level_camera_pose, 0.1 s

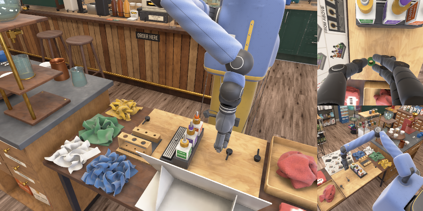R 246 646 658, 0 100 0, 46 0 89, 11, tips 0 -18 176, 15 16 178, -15 16 178. Base. Camera 803, -1 56 83, 100 1 0
R562661415500600500546500589011t500500500i500500500m500500500 B500500500

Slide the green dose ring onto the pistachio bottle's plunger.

R547656419500600501546499589000t500507497i500495498m500494497
